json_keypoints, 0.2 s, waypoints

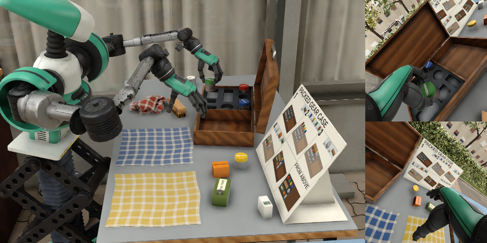R 483 7 1045, 0 0 -100, 100 0 0, 96, tips 15 -12 123, 21 106 124, 4 106 125, -13 107 122, -28 104 102. L 497 461 970, 8 -3 -100, -97 25 -9, 37, tips 15 -20 124, 24 -70 125, 6 -72 125, -10 -43 56, -22 -42 51. Base. Camera 756 -1311 1702, -19 87 -46, 98 20 -3
{"right": {"points": [483.0, 6.9, 1164.9, 425.0, 6.9, 1044.9, 541.0, 6.9, 1044.9], "thumb": [14.9, -12.0, 123.1], "index": [21.1, 105.6, 124.2], "middle": [3.9, 106.3, 125.3], "ring": [-12.5, 106.7, 121.6], "little": [-28.2, 104.3, 102.2]}, "left": {"points": [487.1, 464.0, 1089.9, 469.6, 467.9, 967.9, 524.3, 454.0, 972.8], "thumb": [15.3, -19.6, 124.3], "index": [23.9, -70.4, 125.2], "middle": [5.9, -72.1, 125.2], "ring": [-9.9, -42.6, 56.1], "little": [-22.0, -41.6, 51.1]}, "base": [0.0, 0.0, 0.000]}

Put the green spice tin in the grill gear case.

{"right": {"points": [483.0, 6.5, 1164.6, 424.9, 6.6, 1044.6, 540.9, 6.6, 1044.6]}, "left": {"points": [520.5, 483.5, 1088.4, 511.6, 485.4, 966.9, 553.1, 480.4, 971.0], "thumb": [16.3, -36.4, 120.5], "index": [22.9, -62.7, 123.5], "middle": [5.8, -63.2, 122.4], "ring": [-10.0, -42.4, 56.2], "little": [-21.7, -41.6, 51.2]}, "base": [-0.1, 0.0, 0.000]}
